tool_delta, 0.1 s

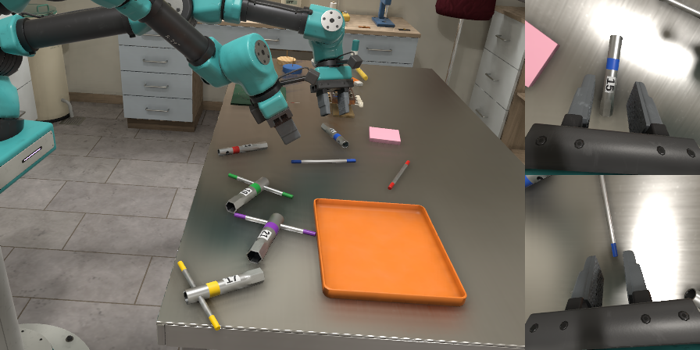R 83 423 997, 52 85 6, 13 -1 -99, 27. L 204 427 1169, 16 86 -49, -95 0 -31, 40. Camera 497, 3 47 88, 100 -6 0

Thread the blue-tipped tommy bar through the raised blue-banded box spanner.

R501500505500500500500 L500500506501500499500
